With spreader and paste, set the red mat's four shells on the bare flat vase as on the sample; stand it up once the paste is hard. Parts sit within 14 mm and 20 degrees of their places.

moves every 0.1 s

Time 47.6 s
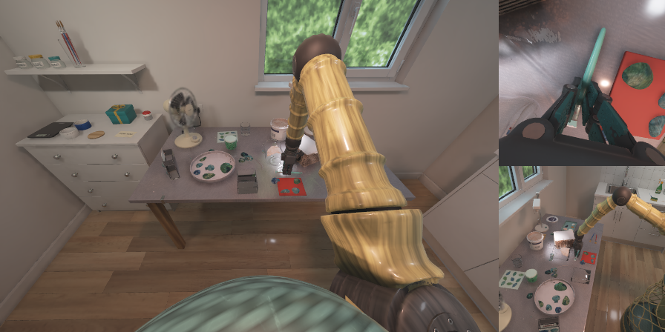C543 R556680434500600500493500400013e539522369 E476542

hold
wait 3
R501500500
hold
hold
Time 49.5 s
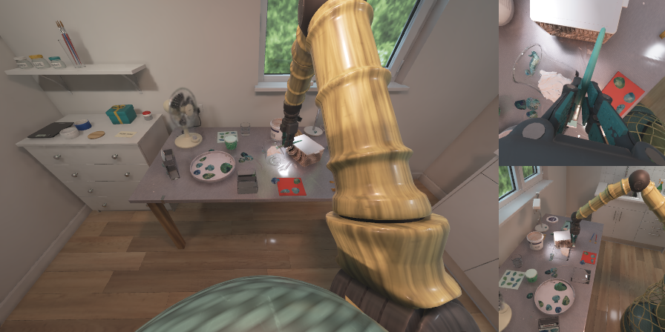C543 R552633448509599511537507408013e534496353 E476542

R502489562516476486500
R503494563517477486500
R503494563518477486500
R503494563518477485500
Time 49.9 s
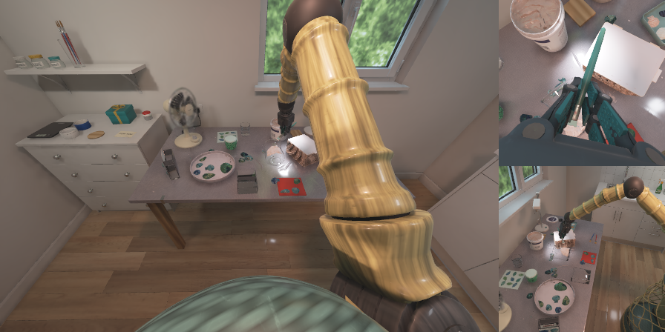C543 R554630475520590538569514429013e528504358 E476542

R503495563519477485500
R502495563519476486500
R503495563518476486500
R503494563518477486500
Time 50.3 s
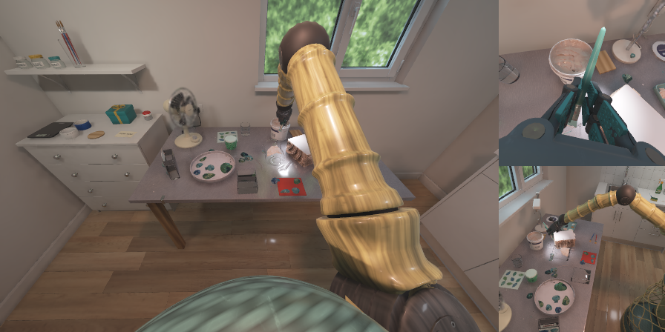C543 R555628503520573565591510460013e529516366 E476542

R503495563518477486500
R503497559515481489500
R504500555512485492500
R505502550508491495500
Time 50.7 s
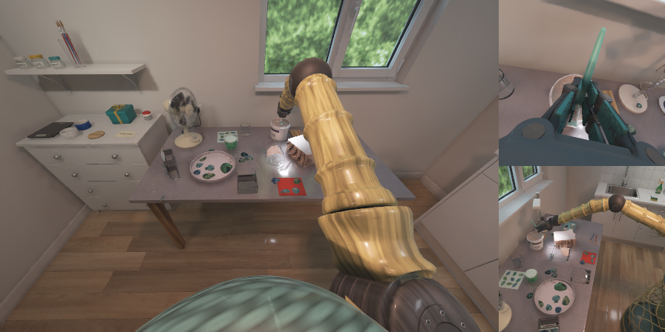C543 R556627525512559580599501484013e539535374 E476542

R506505544504496498500
R504504533
R504503521
R503500510
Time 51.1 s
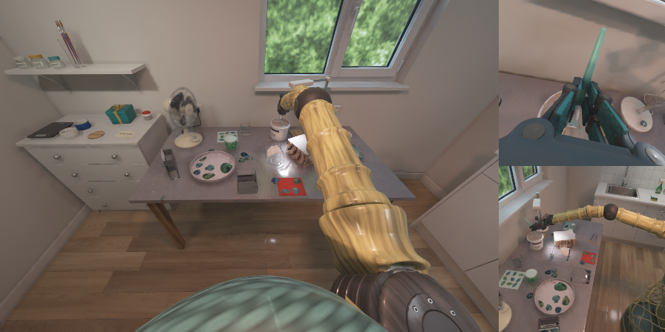C543 R558629540510557582599500488013e548555379 E476542

hold
R500499499501500500500
hold
hold
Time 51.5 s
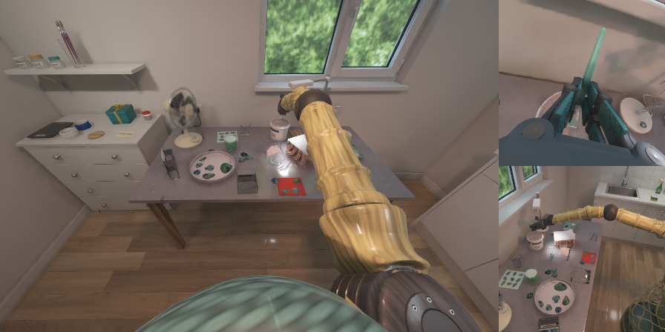C543 R558629540510556582599500488013e549557380 E476542

hold
hold
R498499499
hold
hold
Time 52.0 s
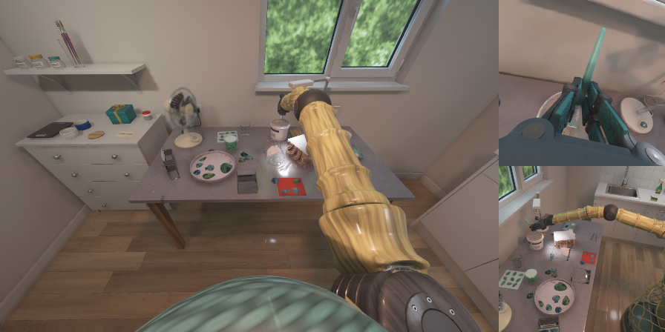C543 R558629540510556582599500488013e548557380 E476542

hold
R500508498501500500500
R499519497
R499528496502500500500
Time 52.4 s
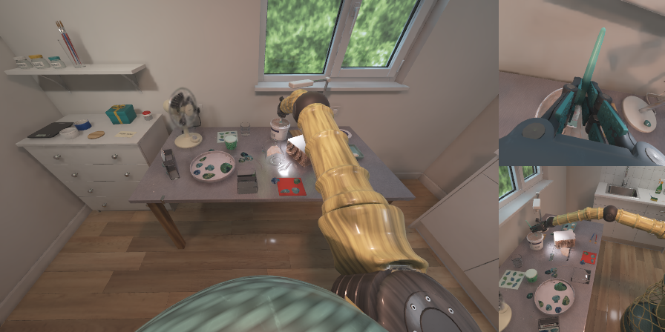C543 R558635540510555583599500488013e548558380 E476542

R499529496502500499500
R500527497502500499500
R499519499
R499505501501500500500
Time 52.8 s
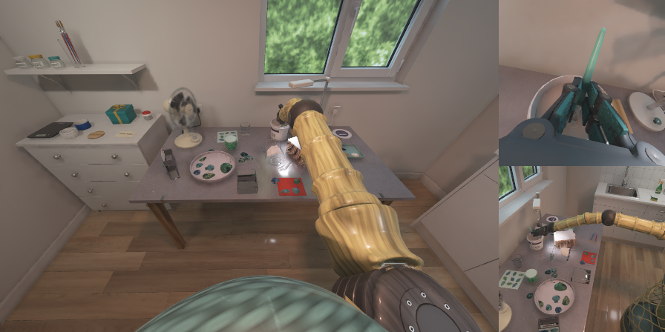C543 R558645539510553584599500488013e545565381 E476542

R500490504
R500478503
R500473500
R499471499
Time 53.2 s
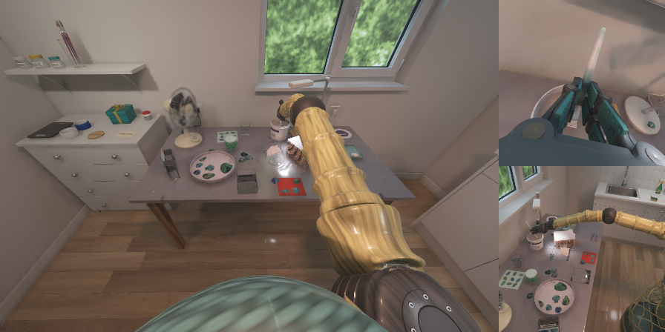C543 R558637540510553584599500488013e546562381 E476542

R498472497
R497478486
R495484473
R493489462
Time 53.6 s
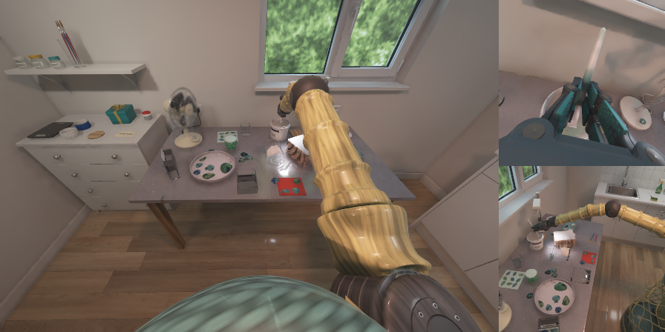C543 R557628532510552585599500488013e542546378 E476542

R491492456499500500500
R487496453498499500500e471454482
R481498452497498500500
R473499449497497500500
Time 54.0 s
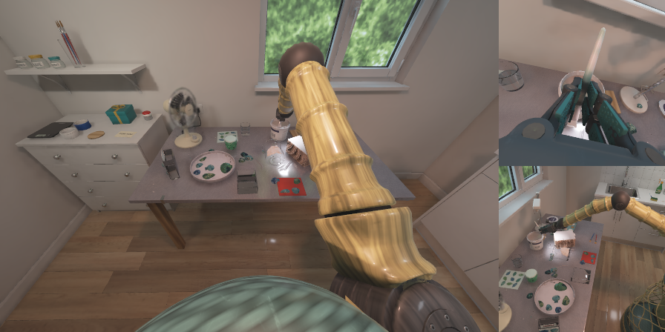C543 R550627512508554584600500491013e530526370 E476542

R466499446497495500500
R463500445496495500500
R462501445496494500500
R462502445496494500500
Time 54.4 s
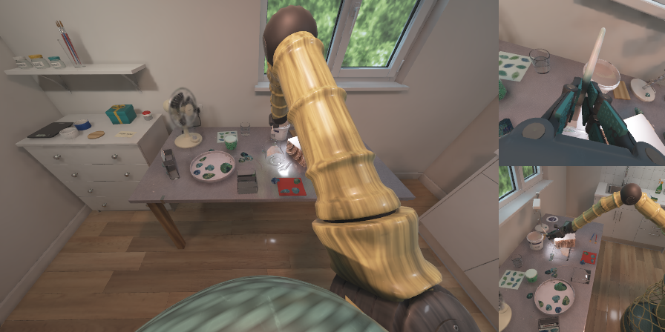C543 R537626492502557582600500497013e518510361 E476542

R463502445496494500500
R465503444496495500500
R467506443497496500500e468481474
R470510442497497500500
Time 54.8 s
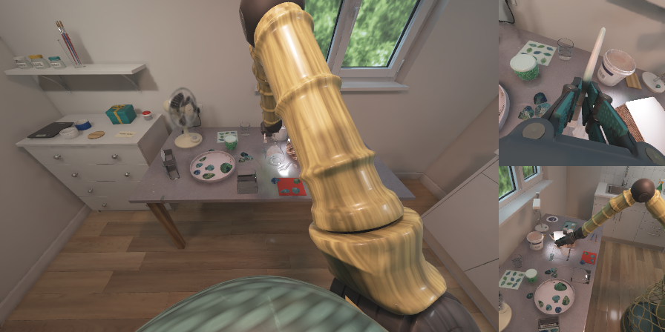C543 R521628465496561580600500505013e506500350 E476542

R474514441497497500500
R478517440
R482520440498499500500
R483521440
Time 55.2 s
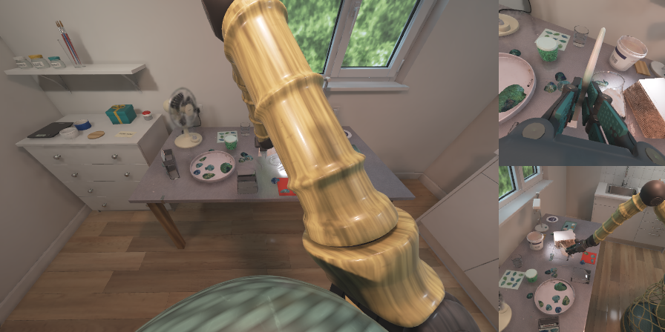C543 R512635440494562578600500507013e492496340 E476542

R483521440
R484521440498500500500e476501484
R485521442e494496492
R487520452e502497499
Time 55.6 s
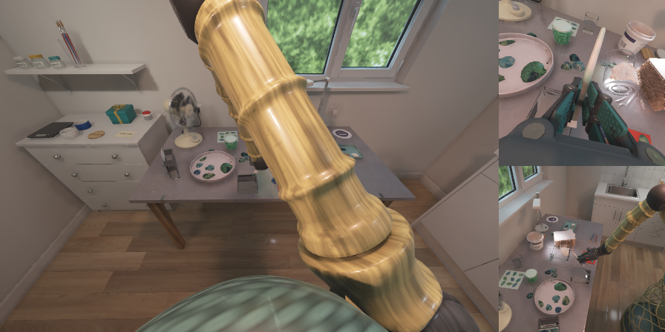C543 R506643418494564577600500507013e482497334 E476542

R490519464499500500500e507500506
R494519480e506507512
R498519492e501512513
R499512499e499510508
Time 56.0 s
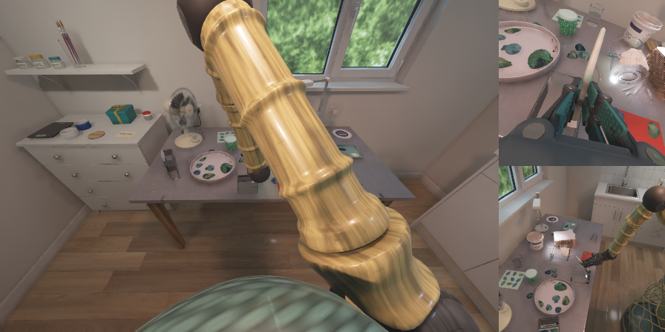C543 R503652408494564576600500507013e483499337 E476542

R500505500e500504503
hold
hold
hold
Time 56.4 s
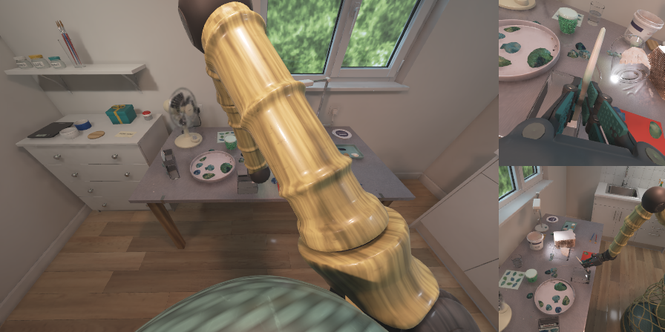C543 R503652408494564576600500507013e483500338 E476542

hold
hold
R500500500
hold
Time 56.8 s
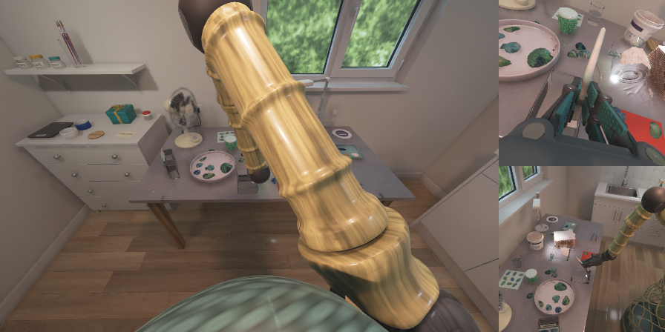C543 R503652408494564576600500507013e483500338 E476542

hold
hold
hold
R502501499503500500500
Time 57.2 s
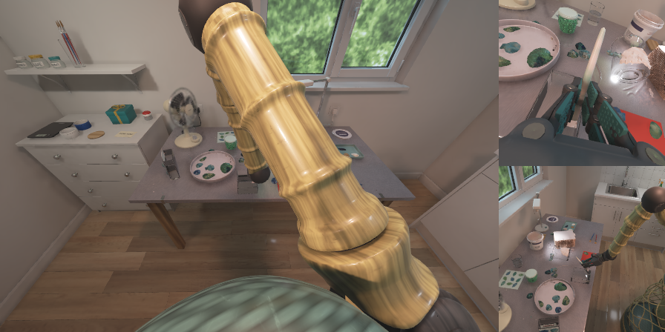C543 R503652408494564577600500507013e483500338 E476542

R504502498505501500500
R504502497506501500500e498509507
R503501496505500500500e504506509
R503500497504500500500e504504506
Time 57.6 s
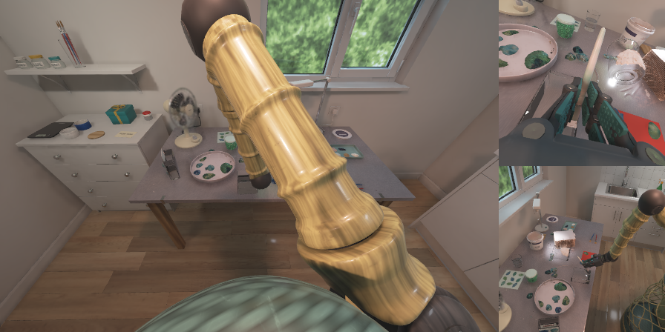C543 R505653407495558581600500507013e482504340 E476542

Re502502503
R500500500500500500500
hold
hold
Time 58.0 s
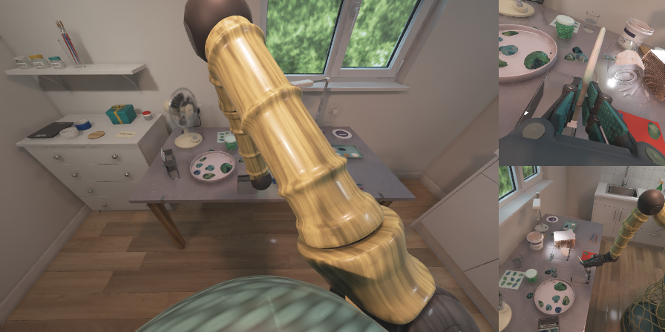C543 R505653407495557582600500507013e483504341 E476542

R500500500
R500501500
hold
R500501500
